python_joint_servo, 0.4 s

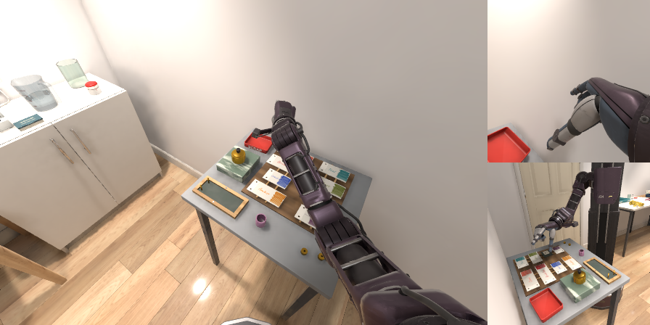R joints 37 17 -16 86 -17 -48 46, 697 -225 987, 68 -10 -73, 68 -29 67, 61, tips 13 -11 103, 13 89 104, 5 36 63, -9 33 56, -18 33 50. Torso joints 666. Base. Head -10 47. Camera 130 -16 1387, 68 -12 -73, -17 -99 0
arm.servo_j([0.640, 0.303, -0.285, 1.508, -0.289, -0.837, 0.798])
arm.gripper.move(0.061)
arm.move_thumb(0.013, -0.011, 0.103)
arm.move_index(0.013, 0.089, 0.104)
arm.move_middle(0.005, 0.036, 0.063)
arm.move_ring(-0.009, 0.033, 0.056)
arm.move_little(-0.018, 0.033, 0.050)
torso.move(0.666)
base.move(0.000, 0.000, 0.000)
head.move(-0.173, 0.814)

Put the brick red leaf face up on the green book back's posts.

arm.servo_j([0.514, 0.233, 0.083, 1.529, 0.130, -1.005, 0.804])
arm.move_thumb(0.013, -0.010, 0.103)
arm.move_index(0.014, 0.089, 0.104)
arm.move_ring(-0.009, 0.033, 0.055)
